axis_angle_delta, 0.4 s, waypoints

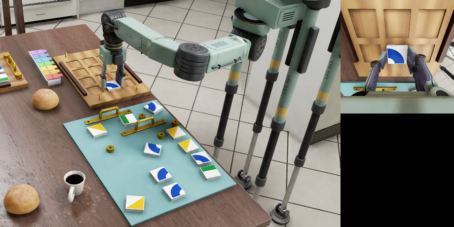R 623 -248 38, 0 0 -100, -100 6 0, 49. Base. Camera 1369 1023 986, -51 -63 -59, -82 57 11

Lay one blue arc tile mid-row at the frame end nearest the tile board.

position: 0.0 0.0 0.2; rotation: -0.57 0.03 0.82 0.4; gripper: 6.4
base: 0.0 0.0 0.0
